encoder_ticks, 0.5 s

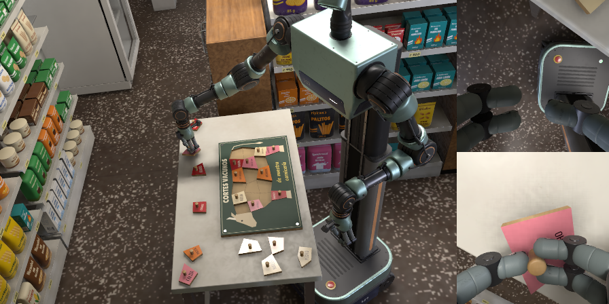R joints 17 33 50 33 -73 -120, 445 -536 857, 0 0 -100, -14 99 0, 3, tips 0 -11 129, 12 9 130, -12 9 130. L joints -31 6 120 5 -89 93, 249 257 899, 0 0 -100, 0 -100 0, 18, tips 0 18 129, 12 -17 131, -12 -17 131. Torso joints 908. Base. Camera 965 987 2375, -30 -65 -70, -84 52 -12
2240,2424,2617,2424,1218,687,3,0,-11,129,12,9,130,-12,9,130,1698,2116,3414,2104,1034,3105,18,0,18,129,12,-17,131,-12,-17,131,908,0,0,2048

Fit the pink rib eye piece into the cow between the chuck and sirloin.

2115,2395,2903,2426,1089,752,1,0,-10,128,12,8,130,-12,9,130,1699,2115,3414,2104,1034,3105,18,0,18,129,12,-17,131,-12,-17,131,908,0,0,2048
